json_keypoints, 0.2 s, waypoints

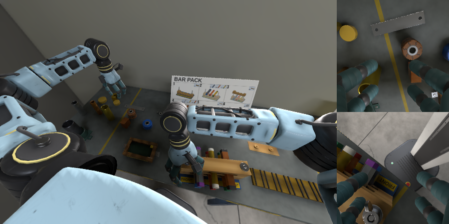R 229 30 148, -26 -37 -89, -81 58 -1, 59, tips 18 -38 131, 19 37 131, -19 38 131, -19 -45 131. L 401 512 180, 0 0 -100, 1 -100 0, 38, tips 19 27 131, 19 -26 131, -19 -27 131, -19 27 132. Base. Head 29 50. Camera 121 41 578, 57 31 -76, 48 -88 0
{"right": {"points": [260.1, 74.4, 255.4, 261.4, 6.8, 148.6, 196.8, 53.0, 148.1], "thumb": [18.4, -38.1, 130.8], "index": [18.6, 37.4, 131.1], "middle": [-18.6, 37.8, 130.9], "ring": [-18.6, -44.7, 131.3]}, "left": {"points": [400.3, 511.6, 300.3, 401.0, 482.8, 180.3, 400.6, 540.5, 180.3], "thumb": [18.6, 27.5, 130.7], "index": [18.6, -26.4, 130.9], "middle": [-18.6, -27.1, 131.2], "ring": [-18.6, 27.5, 131.5]}, "base": [0.0, 0.0, 0.000], "head": [0.504, 0.867]}

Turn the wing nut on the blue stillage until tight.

{"right": {"points": [269.1, 70.9, 270.3, 261.5, 8.5, 163.2, 210.3, 47.3, 163.5], "thumb": [18.4, -26.1, 130.8], "index": [18.6, 25.4, 131.1], "middle": [-18.6, 25.8, 130.9], "ring": [-18.6, -45.7, 131.3]}, "left": {"points": [401.1, 509.5, 300.6, 401.2, 481.6, 180.3, 400.9, 539.8, 180.9], "thumb": [18.7, 27.7, 130.7], "index": [18.6, -26.8, 131.0], "middle": [-18.6, -27.4, 131.2], "ring": [-18.6, 27.4, 131.6]}, "base": [-0.4, -0.6, 0.001]}
